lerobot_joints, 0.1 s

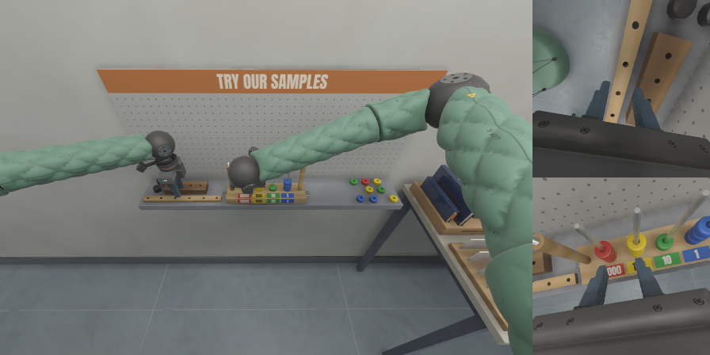R joints 92 22 -113 118 -135 78 108, 691 57 104, 58 -1 -82, 0 -100 0, 41. L joints 77 60 -93 110 78 -78 -38, 705 329 60, 0 -1 -100, 100 0 0, 34. Torso joints 757. Base. Head 0 44. Camera 147 6 669, 72 -1 -70, -1 -100 0
{"right_j1.pos": 92.1, "right_j2.pos": 21.9, "right_j3.pos": -113.1, "right_j4.pos": 118.1, "right_j5.pos": -135.4, "right_j6.pos": 77.8, "right_j7.pos": 108.2, "right_grip.pos": 37, "left_j1.pos": 76.7, "left_j2.pos": 59.5, "left_j3.pos": -93.5, "left_j4.pos": 110.5, "left_j5.pos": 77.9, "left_j6.pos": -78.1, "left_j7.pos": -37.8, "left_grip.pos": 31, "t1.pos": 756.9, "forward.pos": 0.0, "left.pos": 0.0, "turn_left.pos": 0.0, "pan.pos": -0.5, "tilt.pos": 43.8}

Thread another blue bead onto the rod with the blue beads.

{"right_j1.pos": 92.2, "right_j2.pos": 27.7, "right_j3.pos": -114.5, "right_j4.pos": 121.1, "right_j5.pos": -137.5, "right_j6.pos": 76.1, "right_j7.pos": 106.6, "right_grip.pos": 37, "left_j1.pos": 76.3, "left_j2.pos": 59.3, "left_j3.pos": -93.6, "left_j4.pos": 110.2, "left_j5.pos": 77.6, "left_j6.pos": -77.7, "left_j7.pos": -37.8, "left_grip.pos": 31, "t1.pos": 762.4, "forward.pos": 0.0, "left.pos": 0.0, "turn_left.pos": 0.0, "pan.pos": -0.4, "tilt.pos": 43.7}
